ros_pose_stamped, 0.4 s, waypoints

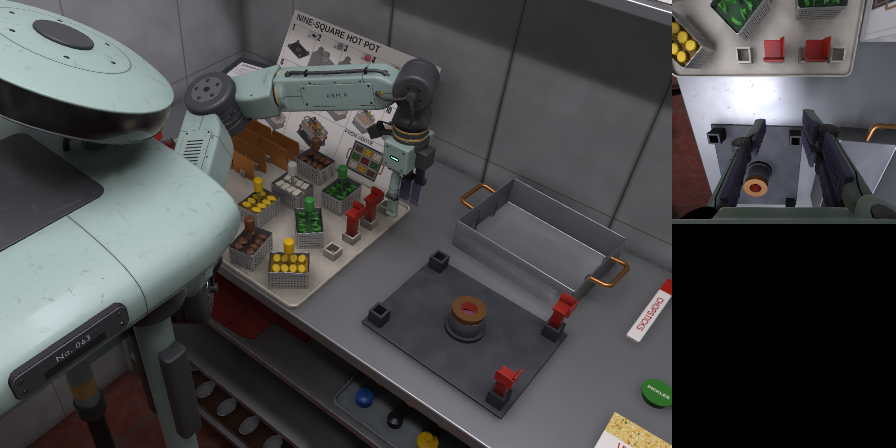R 676 -111 154, 0 -1 -100, 100 0 0, 46. Base. Camera -165 -603 945, 59 45 -66, 64 -77 4
pose: {position: {x: 0.6756, y: -0.1109, z: 0.1540}, orientation: {x: 0.708, y: 0.706, z: -0.002, w: 0.004}}
gripper: {position: 0.0460}
base: {forward: 0.0000, left: 0.0000, turn_left: 0.000}

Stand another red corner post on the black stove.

pose: {position: {x: 0.7244, y: -0.0164, z: 0.1452}, orientation: {x: 0.705, y: 0.709, z: 0.000, w: -0.001}}
